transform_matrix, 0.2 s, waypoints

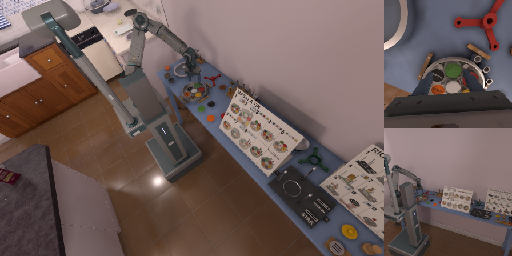R -12 -418 77, 0 0 -100, -82 -57 0, 70. Base. Camera -980 49 993, 54 -18 -82, -54 -82 -18
matrix: 0.574 -0.819 -0.001 -0.012 -0.819 -0.574 -0.003 -0.418 0.002 0.003 -1.000 0.077; gripper: 0.070
base: 0.000 0.000 0.000

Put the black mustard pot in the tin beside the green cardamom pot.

matrix: 0.695 -0.719 -0.001 0.010 -0.719 -0.695 -0.002 -0.404 0.001 0.002 -1.000 0.082; gripper: 0.075
